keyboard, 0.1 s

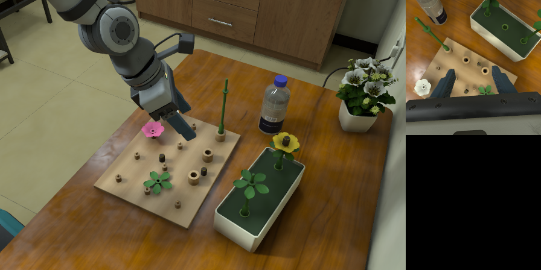R -12 474 496, 51 86 6, 15 -2 -99, 66. Camera 631, 3 72 69, 100 -4 0

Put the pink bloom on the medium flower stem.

> a11 f8 w13 q4
